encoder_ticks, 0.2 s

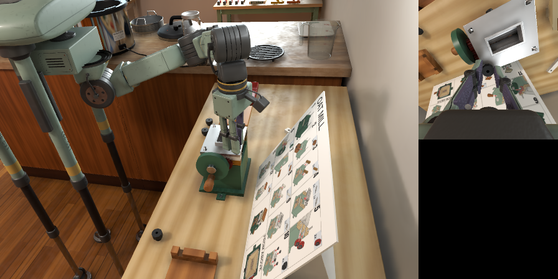R joints -10 107 74 78 -104 -109 137, 698 -290 170, 0 0 -100, 50 86 0, 23. Torso joints 618. Base. Camera 750 -909 645, -15 79 -60, 99 12 -9
1940,3269,2889,2936,861,810,3606,23,618,0,0,2048

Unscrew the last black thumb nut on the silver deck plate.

1935,3290,2916,2934,835,832,3271,14,619,0,0,2048
